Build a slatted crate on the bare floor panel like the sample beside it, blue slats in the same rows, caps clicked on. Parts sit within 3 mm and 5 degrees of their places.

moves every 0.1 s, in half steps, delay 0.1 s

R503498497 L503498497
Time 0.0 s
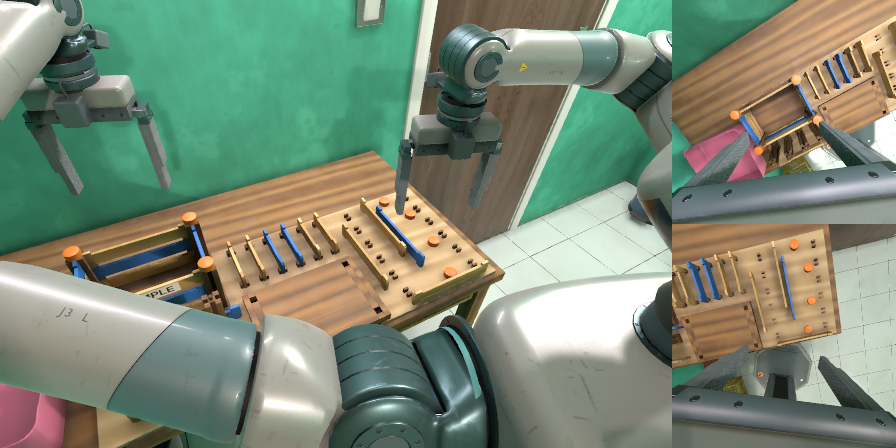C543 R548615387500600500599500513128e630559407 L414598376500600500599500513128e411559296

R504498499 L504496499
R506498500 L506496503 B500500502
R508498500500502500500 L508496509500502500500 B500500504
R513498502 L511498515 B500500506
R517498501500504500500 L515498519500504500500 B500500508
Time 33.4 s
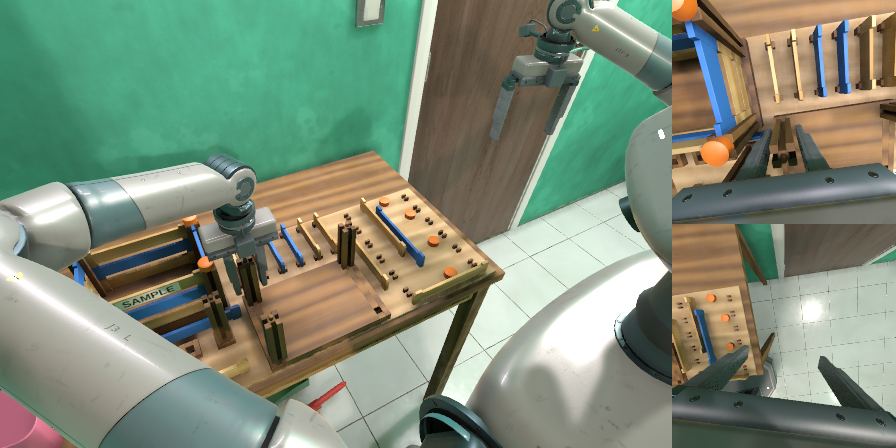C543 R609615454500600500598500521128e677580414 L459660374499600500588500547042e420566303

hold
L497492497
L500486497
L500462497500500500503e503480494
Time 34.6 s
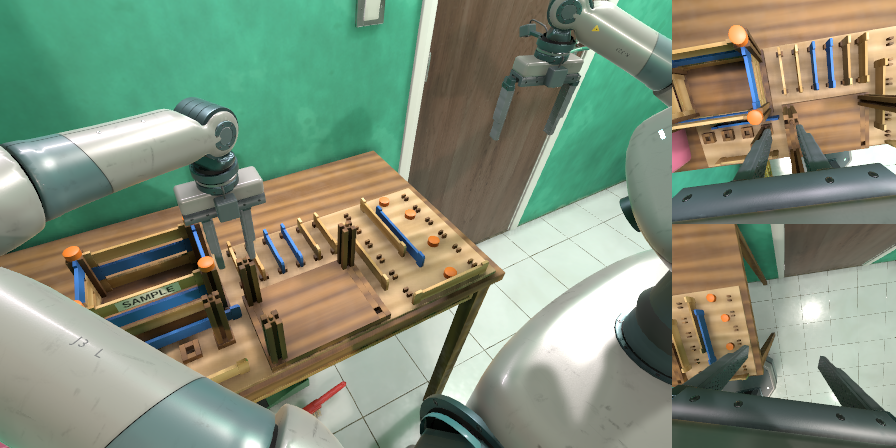C543 R610615454500600500598500521128e677580414 L456634368499600500588501547045e421553293

L453516402
L466518428
L479514454
L490506477500500500500
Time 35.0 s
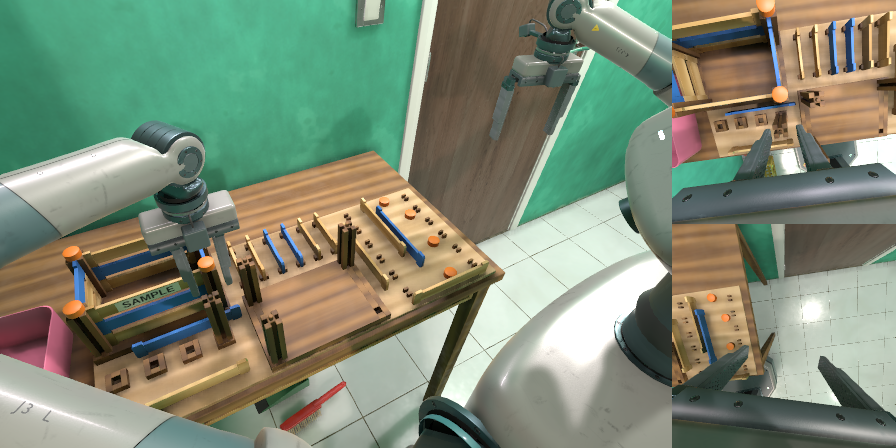C543 R609615453500600500598500521128e677580414 L448635354500600500588500547045e415556277

hold
hold
hold
L500510497
L500526497
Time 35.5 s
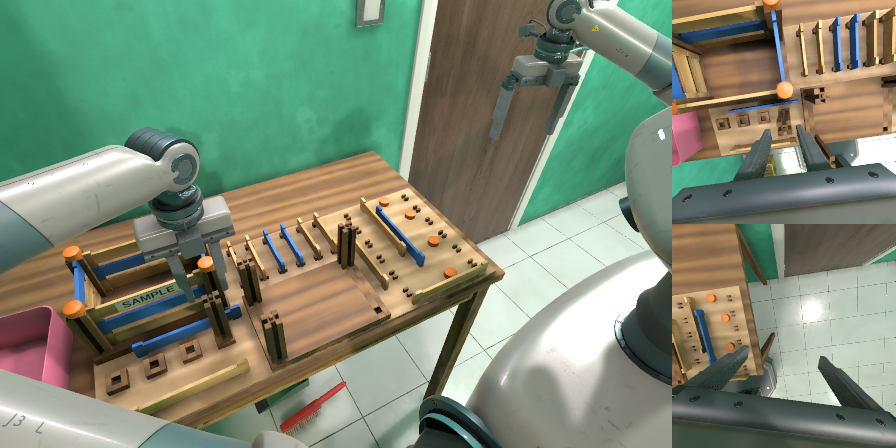C543 R609615454500600500598500521128e677580414 L447636353500600500588500547045e415557274

L500556497
L500582497
L502600496e491544522
L500604497e491544522
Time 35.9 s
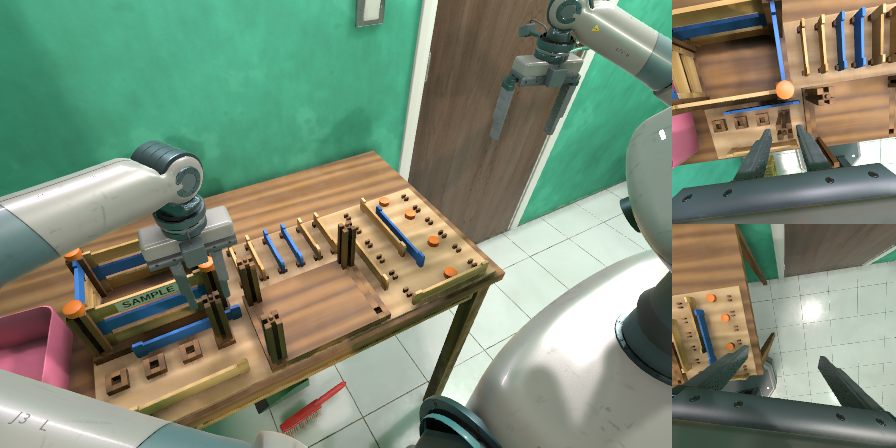C543 R609615454500600500598500521128e677580414 L447643353500600500588500547045e414560276

L500588497
L500566497
L502540496
hold
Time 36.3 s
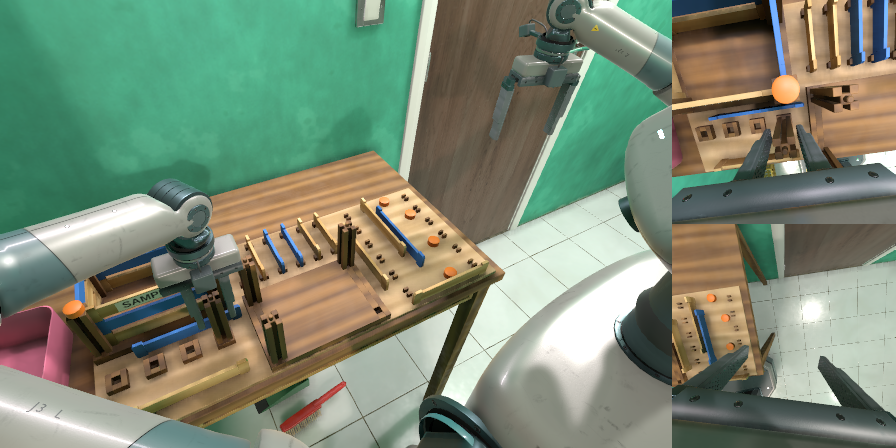C543 R609615454500600500598500521128e677580414 L447657352500600500588500547045e412566278

L500508497
hold
hold
L501500499500500500460
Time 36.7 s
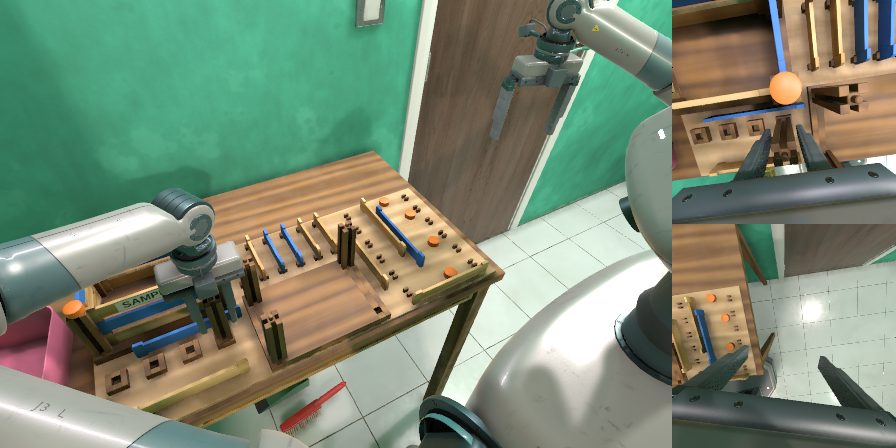C543 R609615453500600500598500521128e677580414 L447660352500600500588500547045e412568279

L501498499500500500460
L500498497500500500469
L500498497
hold
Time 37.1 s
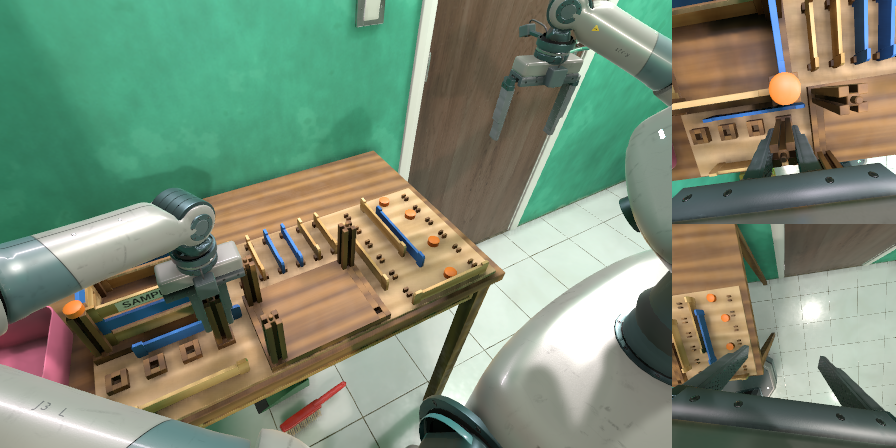C543 R609615454500600500598500521128e677580414 L447660352500600500588500547029e412568279

L500494497
L500486497
L500464497
L501438499
L508406500e512454492
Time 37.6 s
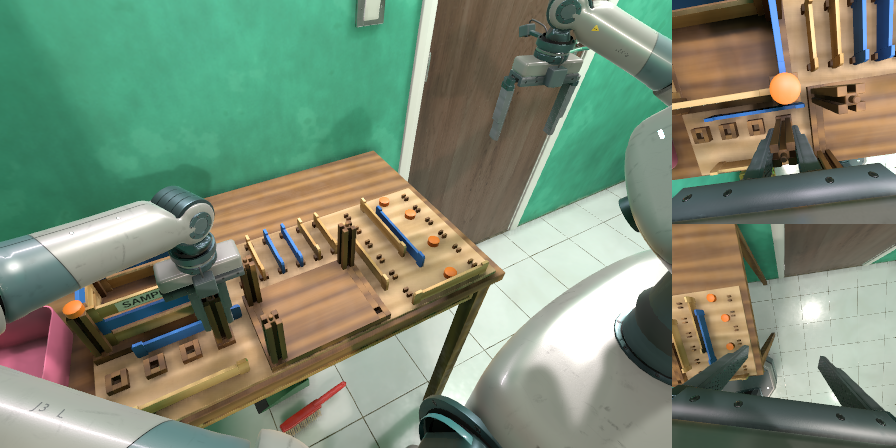C543 R609615454500600500598500521128e677580414 L447659352500600500588500547029e412567278

L520384504e517440498
L545382507e524434514
L572392513e528434534
L601414521e534438561
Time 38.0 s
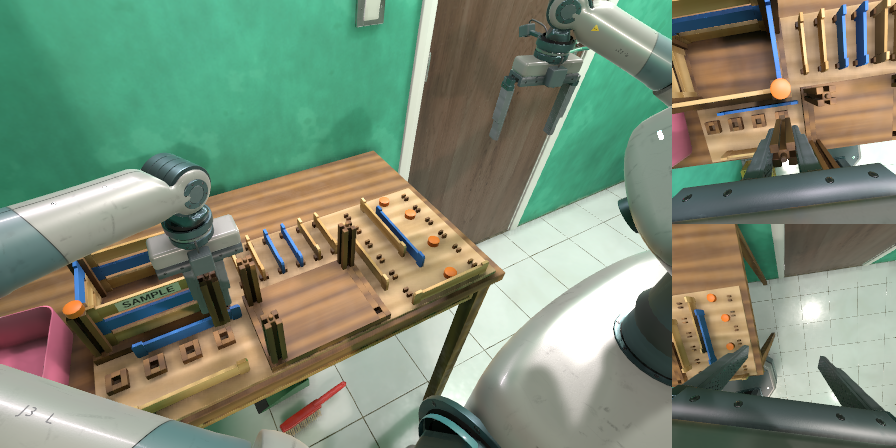C543 R609615453500600500598500521128e677580414 L450643353500600500588500547029e414559277

L619436526e538440576
L633456529e545444589
L639474529
L640496528
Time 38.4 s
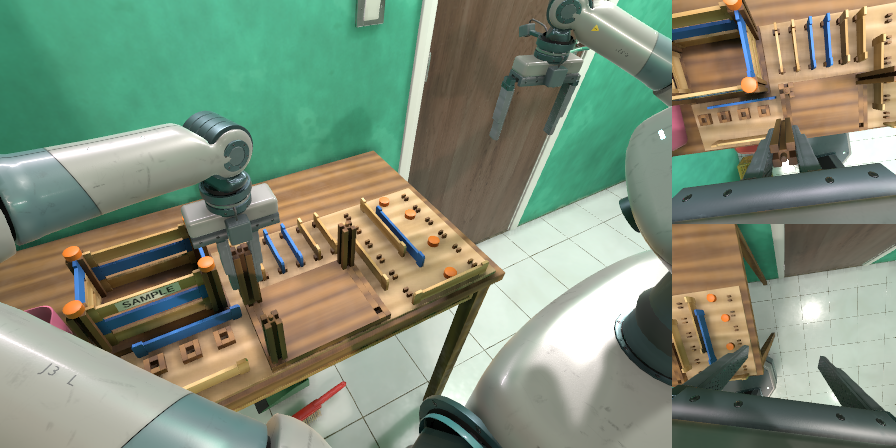C543 R609615454500600500598500521128e677580414 L467632357499600500588501547029e420549287

L638516528
L636538527
L635554528e566498624
L633562526e573504626
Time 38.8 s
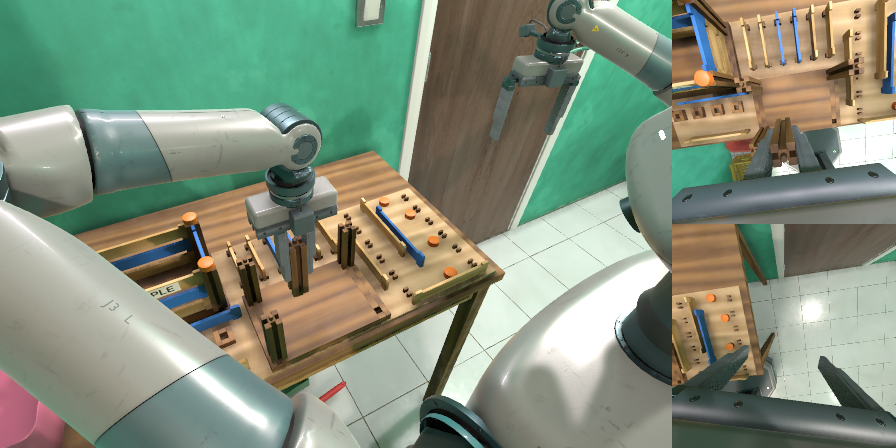C543 R609615454500600500598500521128e677580414 L488633361499600500588501547029e429544304

L632566528e580512628
L629568525e584520624
L624568525e587526618
L605564520
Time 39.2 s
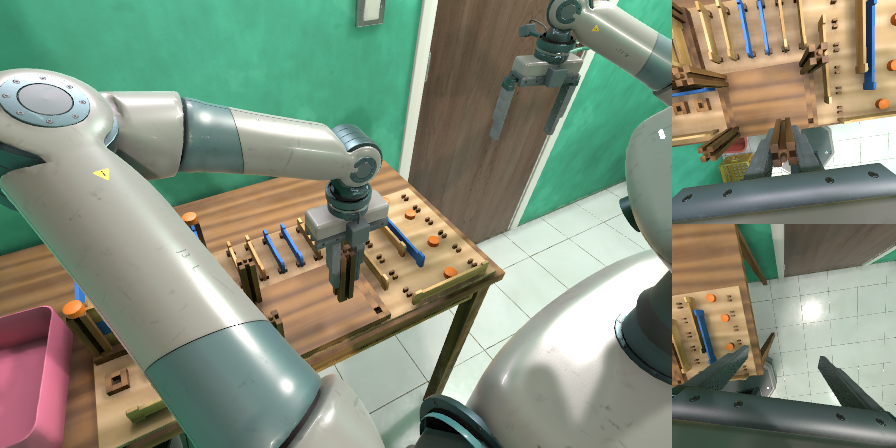C543 R609615454500600500598500521128e677580414 L509643366499600500588501547029e442545324

L583556516
L552542509
L528528504
hold
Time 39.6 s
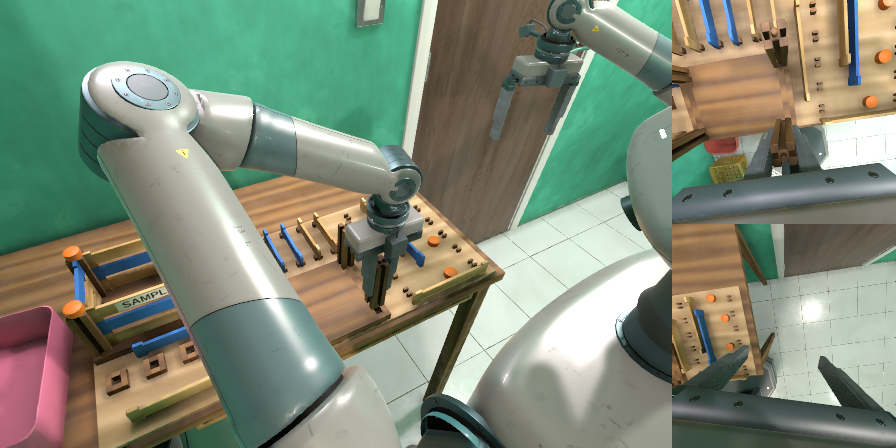C543 R610615454500600500598500521128e677580414 L524652368499600500588501547029e453549337

L504504499
hold
hold
L500498497
